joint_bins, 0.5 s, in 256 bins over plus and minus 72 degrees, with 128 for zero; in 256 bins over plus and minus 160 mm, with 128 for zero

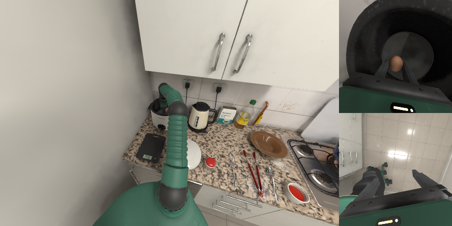R joints 43 8 0 86 0 86 -44, 343 -462 329, 0 0 -100, 0 -100 0, 110. L joints 75 54 -31 57 30 60 -115, 62 835 125, 0 25 -97, -19 -95 -25, 42. Torso joints 674. Base. Head 85 42. Camera 39 87 767, 7 74 -67, 100 -9 0

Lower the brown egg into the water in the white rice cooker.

128 128 128 128 128 128 128 255 130 135 130 124 128 127 129 87 128 128 128 128 128 128
